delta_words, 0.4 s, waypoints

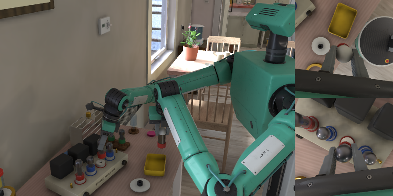R -181 651 1032, -33 94 -4, -11 1 99, 29. L 62 566 992, -4 93 35, 99 0 10, 28. Base. Camera 806, 0 40 92, 100 -1 0

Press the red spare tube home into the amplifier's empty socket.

R left 6 down 27 away 3 tipaway 0 close 29 L right 0 tipaway 0 close 28 B500500500
